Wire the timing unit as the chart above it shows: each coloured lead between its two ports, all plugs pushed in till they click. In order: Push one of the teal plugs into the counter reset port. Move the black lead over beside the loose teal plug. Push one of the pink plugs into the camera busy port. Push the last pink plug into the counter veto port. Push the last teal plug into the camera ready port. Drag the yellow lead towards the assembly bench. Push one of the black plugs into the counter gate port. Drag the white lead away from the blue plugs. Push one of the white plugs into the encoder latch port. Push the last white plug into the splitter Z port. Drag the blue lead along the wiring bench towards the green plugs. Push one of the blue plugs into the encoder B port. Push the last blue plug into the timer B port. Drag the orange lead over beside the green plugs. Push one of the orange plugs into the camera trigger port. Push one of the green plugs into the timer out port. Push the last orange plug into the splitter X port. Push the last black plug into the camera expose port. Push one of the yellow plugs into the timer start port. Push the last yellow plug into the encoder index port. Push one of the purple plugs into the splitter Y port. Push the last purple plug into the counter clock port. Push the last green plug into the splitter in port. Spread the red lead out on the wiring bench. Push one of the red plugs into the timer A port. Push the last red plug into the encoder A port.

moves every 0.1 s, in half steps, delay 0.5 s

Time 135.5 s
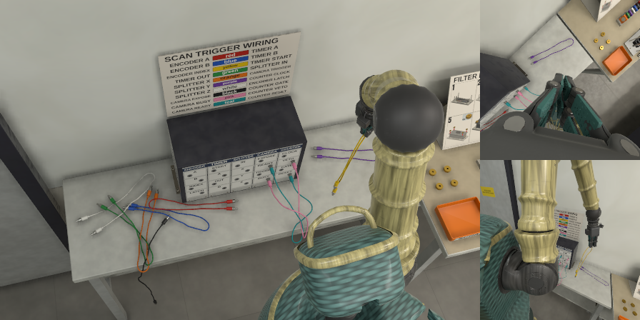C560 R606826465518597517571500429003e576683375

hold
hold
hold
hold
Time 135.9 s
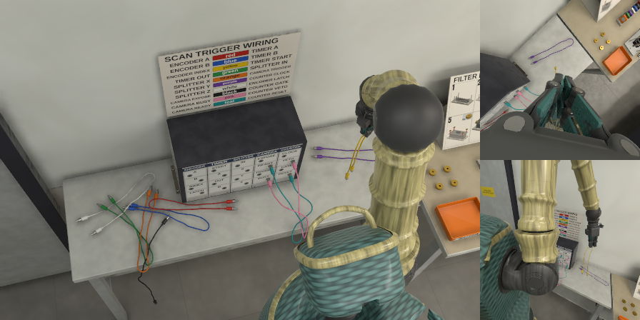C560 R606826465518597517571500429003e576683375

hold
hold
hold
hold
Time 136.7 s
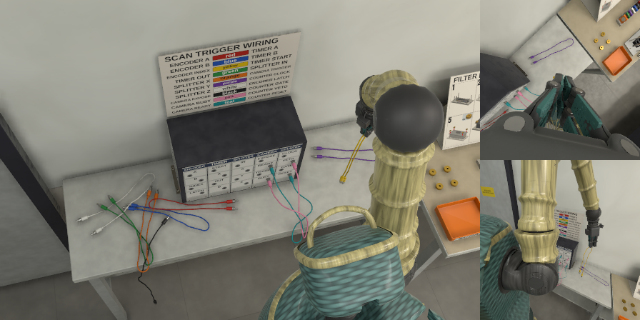C560 R606826465518597517571500429003e576683375

hold
hold
hold
hold
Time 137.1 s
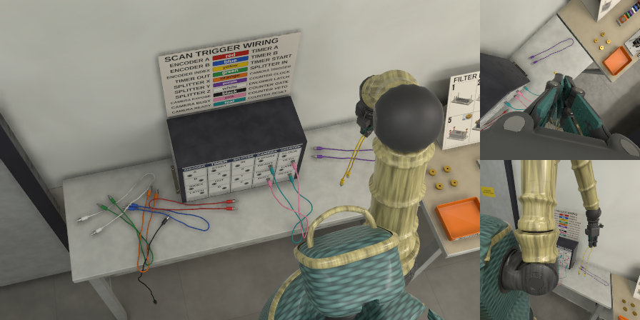C560 R606826465518597517571500429003e576683375

hold
hold
hold
hold
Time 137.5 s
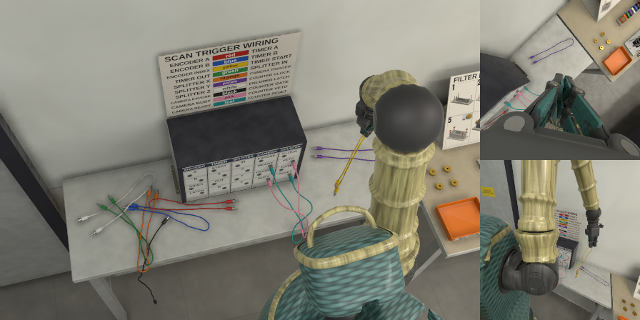C560 R606826465518597517571500429003e576683375

hold
hold
hold
hold
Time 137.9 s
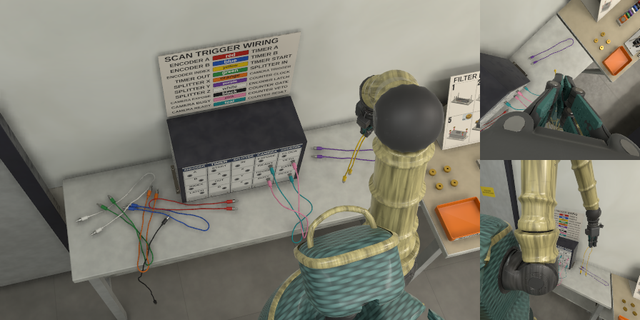C560 R606826465518597517571500429003e576683375

hold
hold
hold
hold
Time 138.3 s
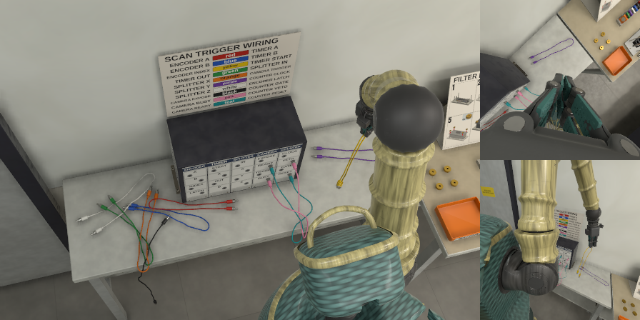C560 R606826465518597517571500429003e576683375

hold
hold
hold
hold
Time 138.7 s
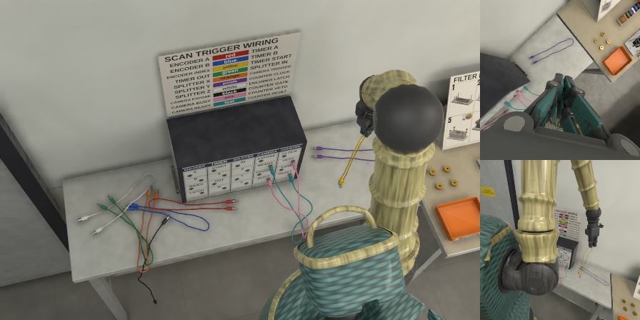C560 R606826465518597517571500429003e576683375

hold
hold
hold
hold
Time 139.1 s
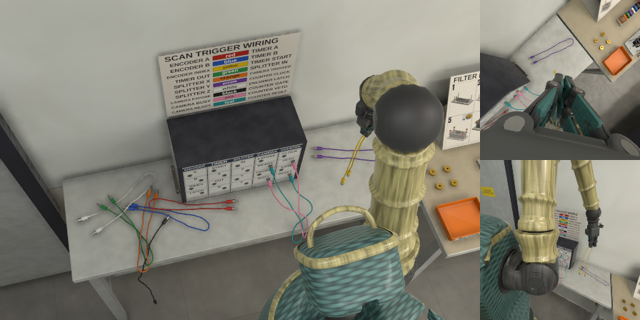C560 R606826465518597517571500429003e576683375

hold
hold
hold
hold
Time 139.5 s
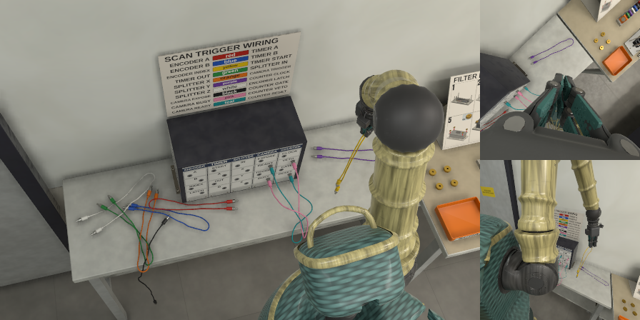C560 R606826465518597517571500429003e576683375

hold
hold
hold
hold
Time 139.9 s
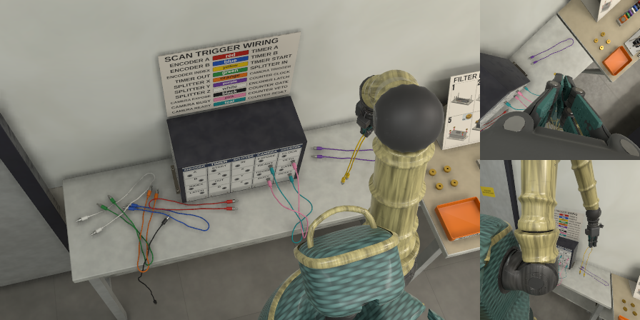C560 R606826465518597517571500429003e576683375

hold
hold
hold
hold
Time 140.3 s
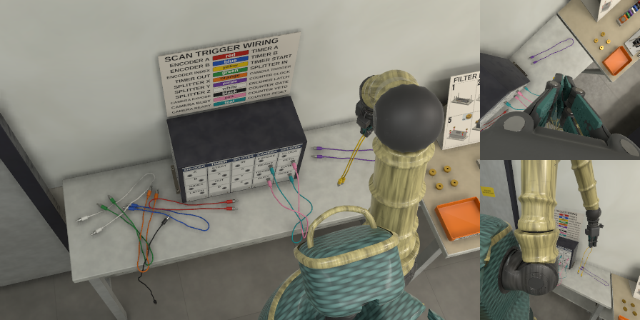C560 R606826465518597517571500429003e576683375

hold
hold
hold
hold
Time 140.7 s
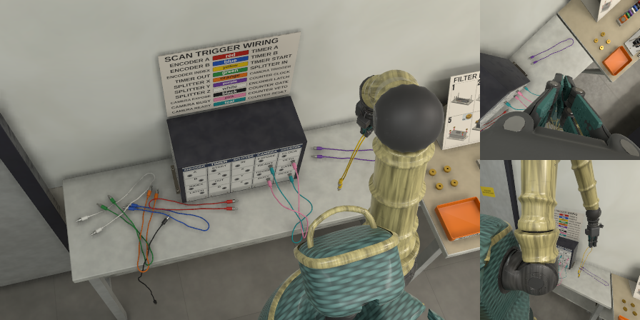C560 R606826465518597517571500429003e576683375

hold
hold
hold
hold
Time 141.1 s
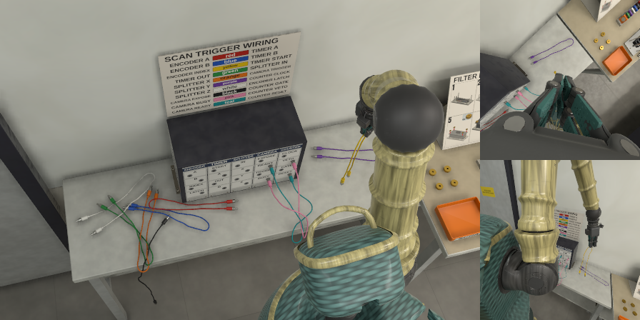C560 R606826465518597517571500429003e576683375

hold
hold
hold
hold
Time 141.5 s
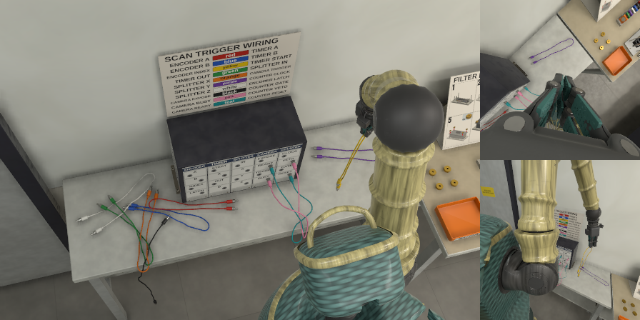C560 R606826465518597517571500429003e576683375

hold
hold
hold
hold
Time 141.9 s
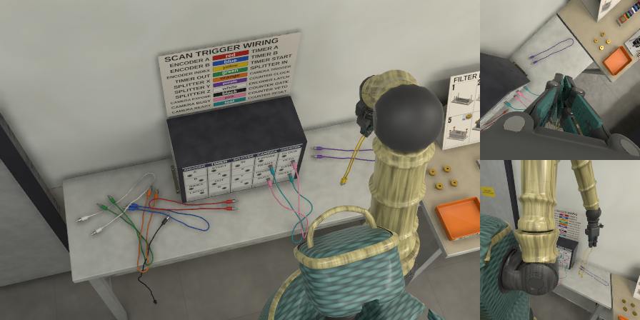C560 R606826465518597517571500429003e576683375

hold
hold
hold
hold
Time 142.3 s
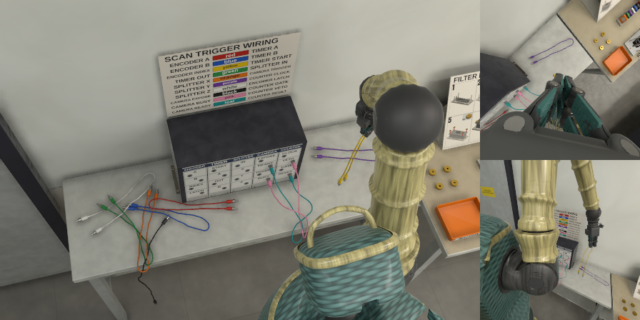C560 R606826465518597517571500429003e576683375

hold
hold
hold
hold
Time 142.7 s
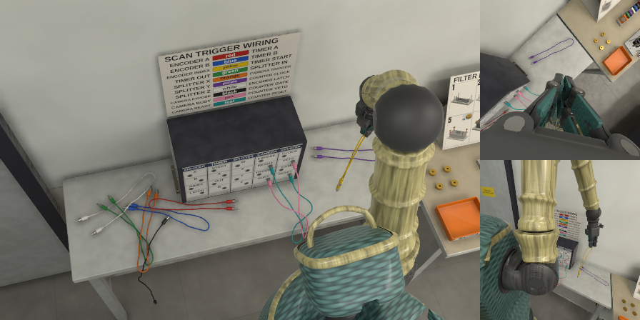C560 R606826465518597517571500429003e576683375

hold
hold
hold
hold
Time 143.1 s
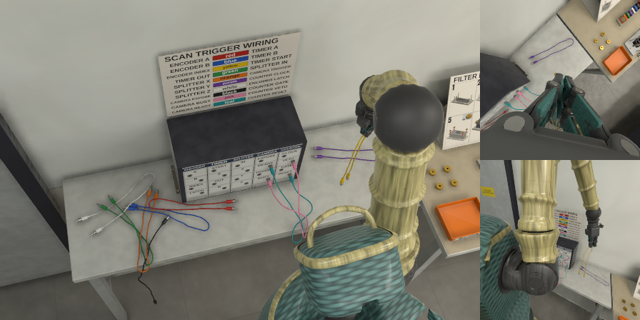C560 R606826465518597517571500429003e576683375

hold
hold
hold
hold
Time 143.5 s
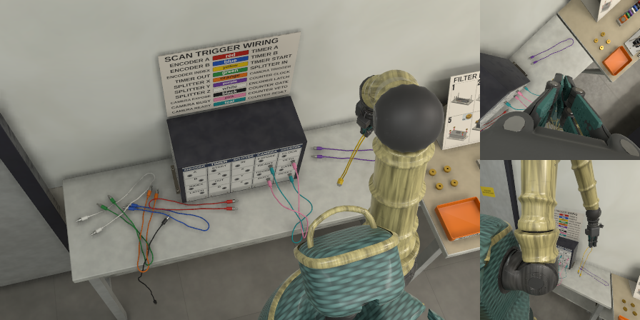C560 R606826465518597517571500429003e576683375

hold
hold
hold
hold
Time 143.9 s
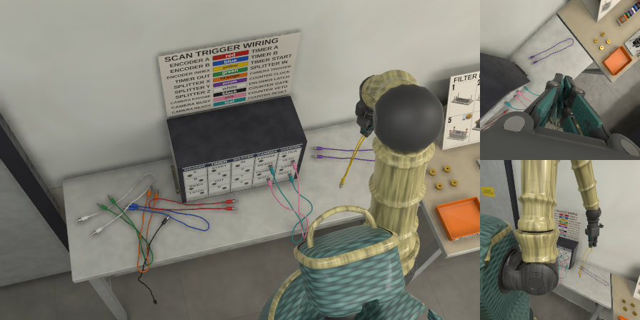C560 R606826465518597517571500429003e576683375

hold
hold
hold
hold
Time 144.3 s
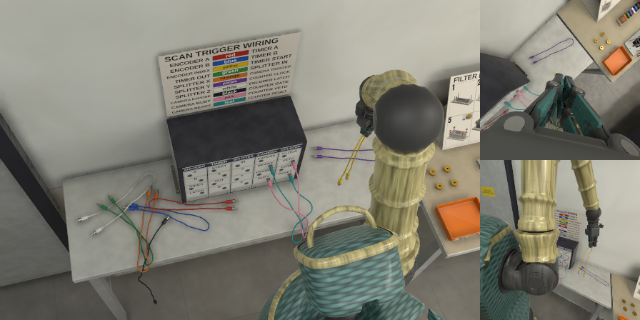C560 R606826465518597517571500429003e576683375

hold
hold
hold
hold
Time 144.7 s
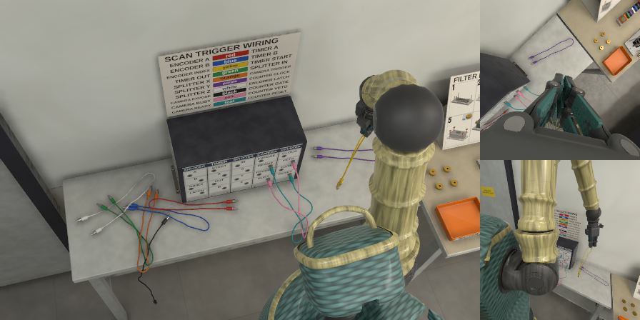C560 R606826465518597517571500429003e576683375

hold
hold
hold
hold
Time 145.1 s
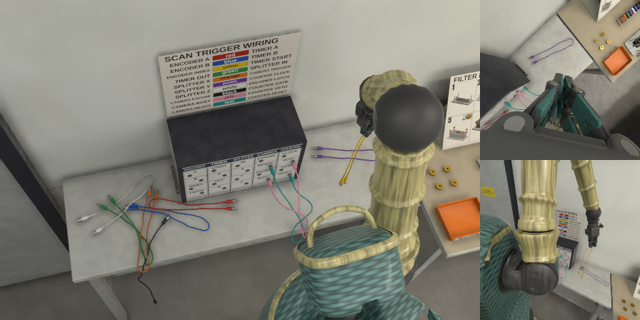C560 R606826465518597517571500429003e576683375

hold
hold
hold
hold
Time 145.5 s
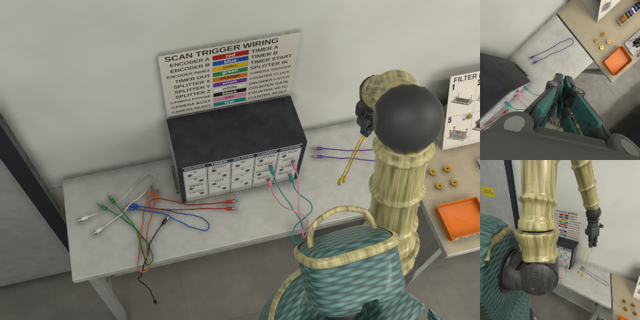C560 R606826465518597517571500429003e576683375

hold
hold
hold
hold
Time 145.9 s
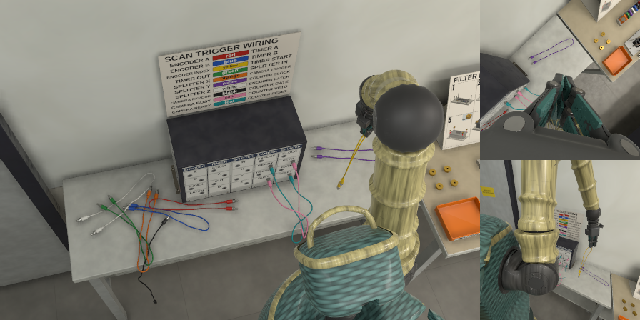C560 R606826465518597517571500429003e576683375

hold
hold
hold
hold
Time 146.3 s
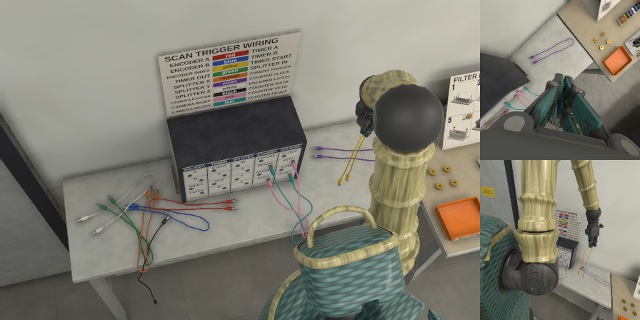C560 R606826465518597517571500429003e576683375

hold
hold
hold
hold
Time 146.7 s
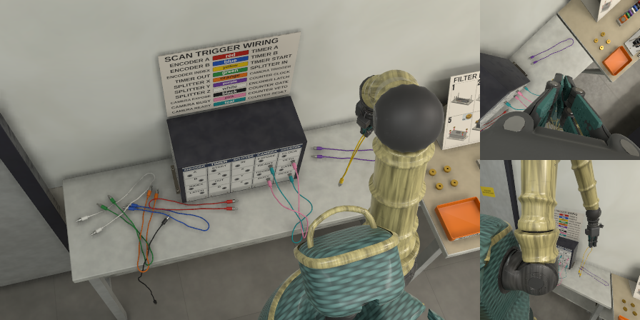C560 R606826465518597517571500429003e576683375

hold
hold
hold
hold
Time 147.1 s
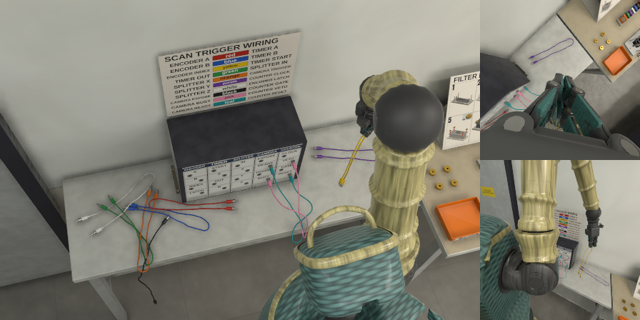C560 R606826465518597517571500429003e576683375

hold
hold
hold
hold
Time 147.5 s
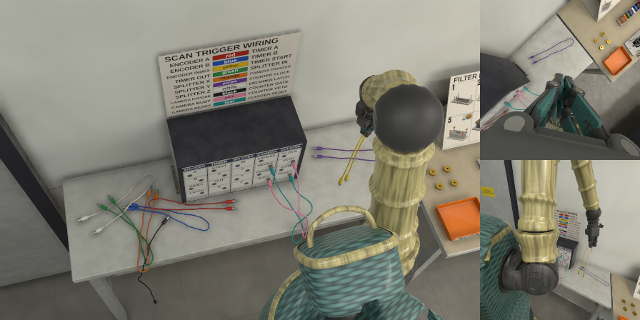C560 R606826465518597517571500429003e576683375

hold
hold
hold
hold
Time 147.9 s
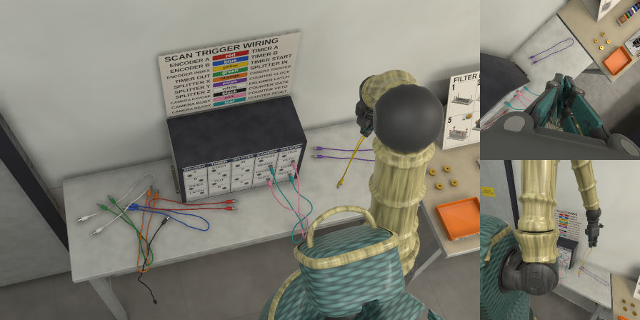C560 R606826465518597517571500429003e576683375

hold
hold
hold
hold
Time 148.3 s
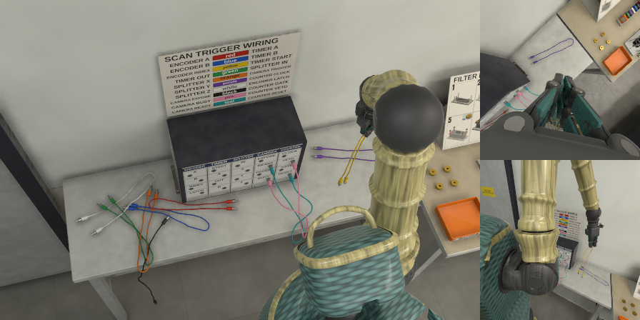C560 R606826465518597517571500429003e576683375

hold
hold
hold
hold
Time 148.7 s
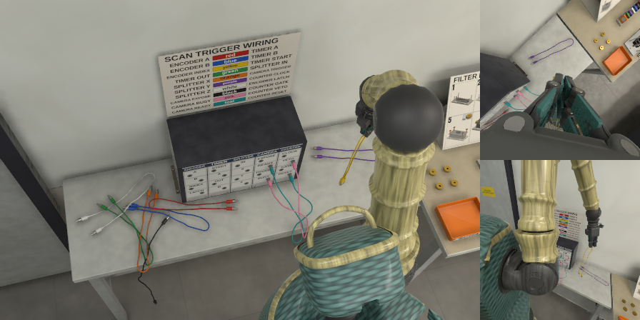C560 R606826465518597517571500429003e576683375

hold
hold
hold
hold
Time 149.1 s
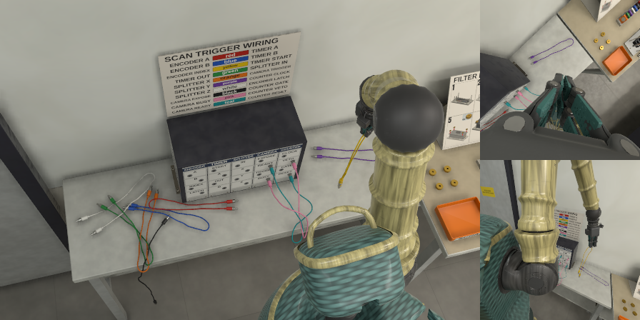C560 R606826465518597517571500429003e576683375

hold
hold
hold
hold
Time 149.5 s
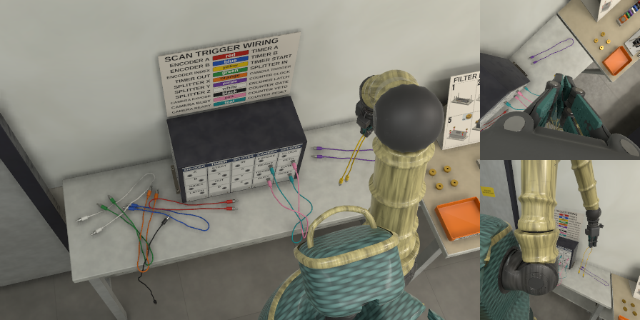C560 R606826465518597517571500429003e576683375

hold
hold
hold
hold
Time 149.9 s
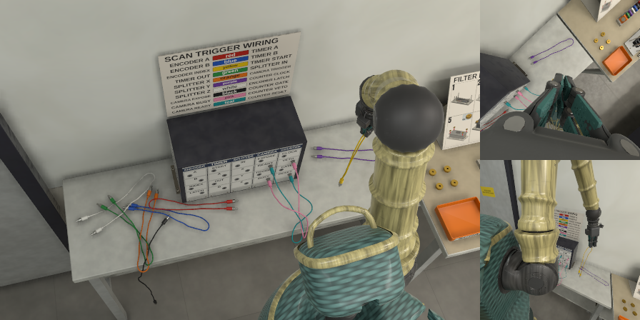C560 R606826465518597517571500429003e576683375

hold
hold
hold
hold
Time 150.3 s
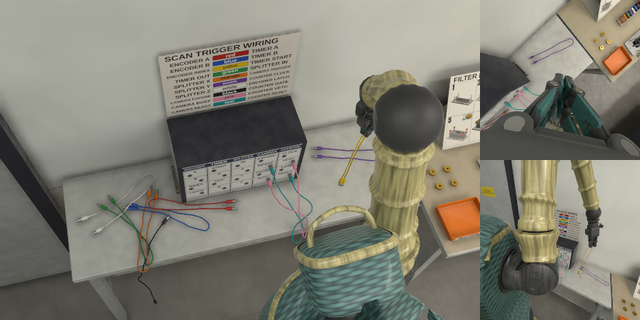C560 R606826465518597517571500429003e576683375

hold
hold
hold
hold
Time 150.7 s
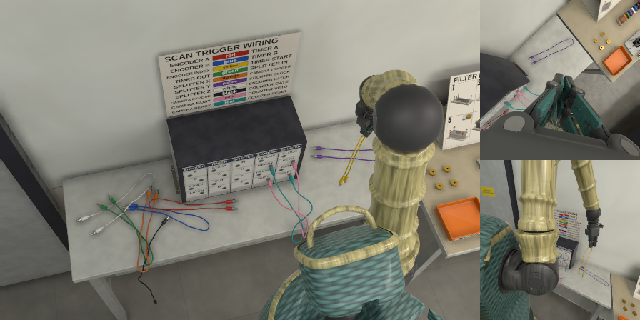C560 R606826465518597517571500429003e576683375

hold
hold
hold
hold
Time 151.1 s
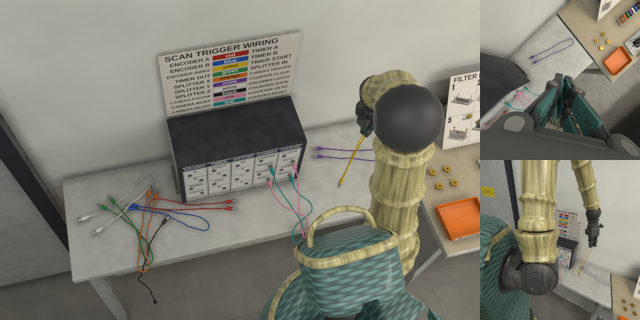C560 R606826465518597517571500429003e576683375

hold
hold
hold
hold
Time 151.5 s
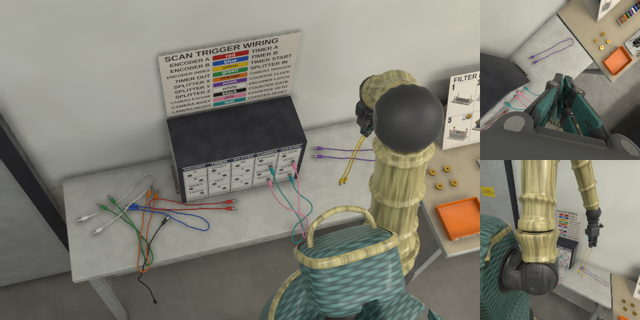C560 R606826465518597517571500429003e576683375

hold
hold
R497504495500516500500
R496506493500534500500
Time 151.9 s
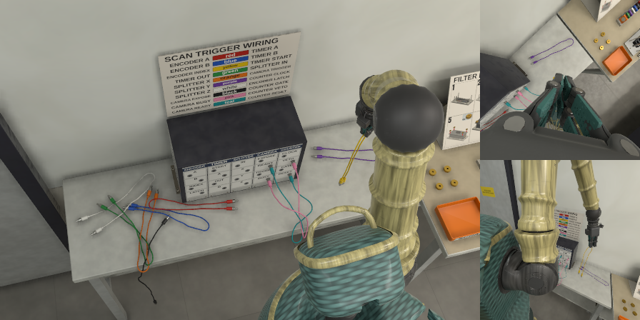C560 R606826465518597517571500429003e576683375

R492506493500538500500
R492508491500538500500e437518514
R497508491500538500500
R496506493500538500500
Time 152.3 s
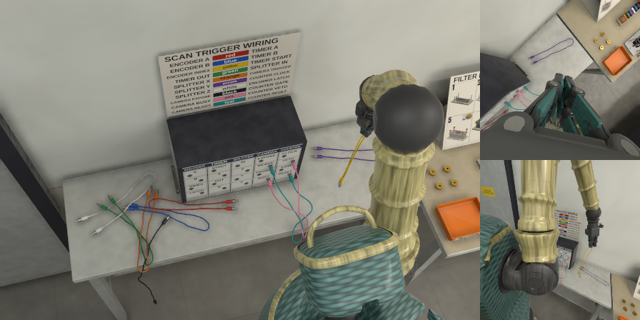C560 R606827465518597516567500426003e573683376

R494506492500538500500
R495508490500538500500
R495508490501538498500e445524517
R496508493501538498500e444526519
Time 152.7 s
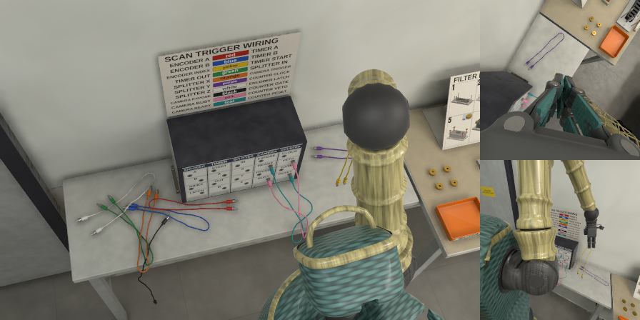C560 R605828463522597511545500411003e563686378

R494508492500538500500e452526519
R494506492500538500500
R494506492500538500500
R495508490500538500500
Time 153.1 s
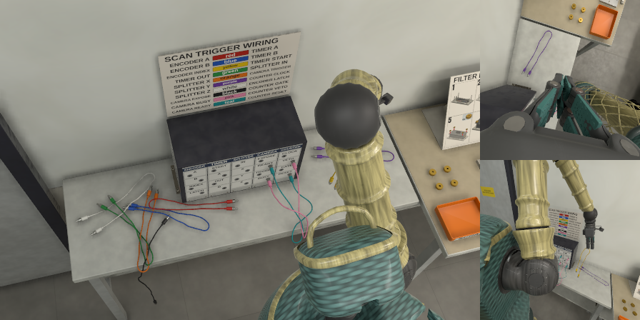C560 R604830461523597504518500402003e553690381

R494506492498538499500
R494506492498538499500e464526521
R494508492500538500500e476520518
R497508491500538500500e502504513
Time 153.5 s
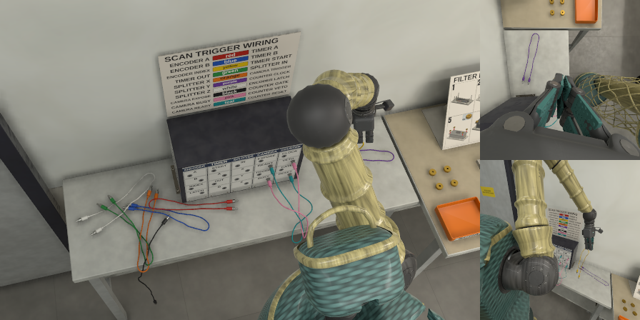C560 R603832460524597496484500401003e539697386

R497508491500538500500e504504514
R497508491500538500500e488512517
R494508492500538500500e478518518
R492506493500538500500
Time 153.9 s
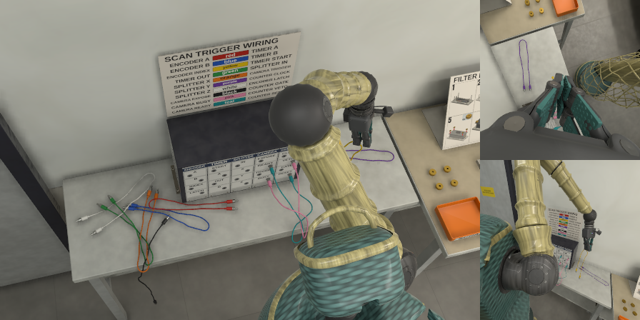C560 R602833458522597490459500409003e534701389

R492506491500538500500
R496510493500534500500
R501528496500522500500
R509548505e506518548
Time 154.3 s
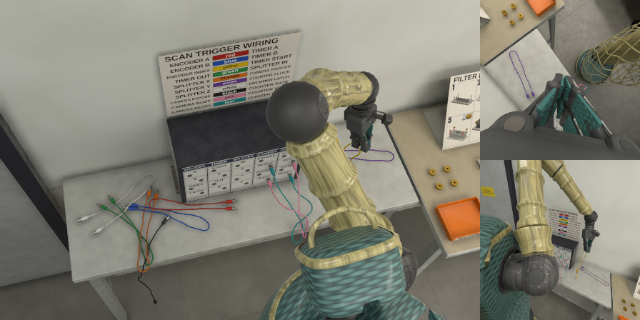C560 R601836456517597483432500427003e531704393

R533568523
R556580536
R574588539e569532617
R580592533e576538615
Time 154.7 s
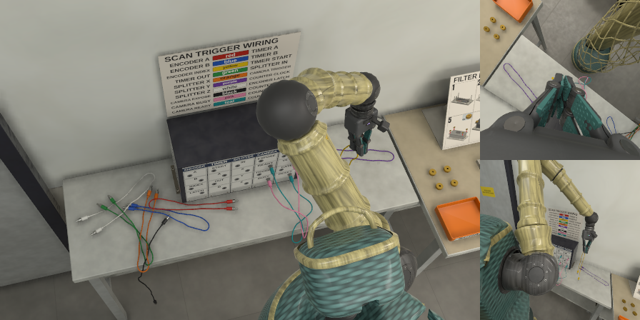C560 R600839455513597480416500446002e529708398

R574596525e584542609
R570598517e586548602
R575598515e592552597
R577598515e600556591
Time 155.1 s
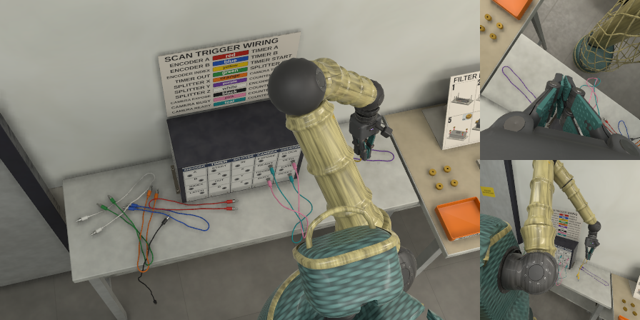C560 R611856461512597479416499446003e539714420

R578598518e602562583
R581596516e603566575
R583592517e603568567
R583590517e601570558
